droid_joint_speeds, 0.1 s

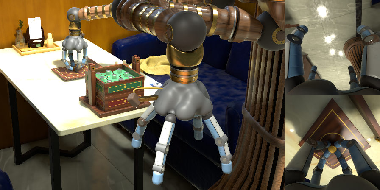R joints 69 76 -92 41 81 -76 -136, 623 -869 35, 3 -4 -100, -32 94 -5, 24, tips 0 -23 178, 21 0 178, 0 21 177, -21 0 178. L joints -6 99 82 106 -101 -95 39, 489 642 359, 0 0 -100, 77 -64 -1, 195, tips 0 110 179, 110 0 179, 0 -110 179, -110 0 179. Torso joints 241. Base. Camera 769 1532 895, -19 -90 -39, -98 20 2

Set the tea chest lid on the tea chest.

[0.08, 0.01, -0.01, 0.17, -0.02, -0.03, 0.10, 0.95, 0.000, 0.000, 0.000, 0.000, 0.000, 0.000, 0.000, 0.000, 0.000, 0.000, 0.000, 0.000, 0.00, 0.00, 0.00, 0.00, 0.00, 0.00, 0.00, 0.00, 0.000, 0.000, 0.000, 0.000, 0.000, 0.000, 0.000, 0.000, 0.000, 0.000, 0.000, 0.000, 0.000, 0.000, 0.000, 0.00]
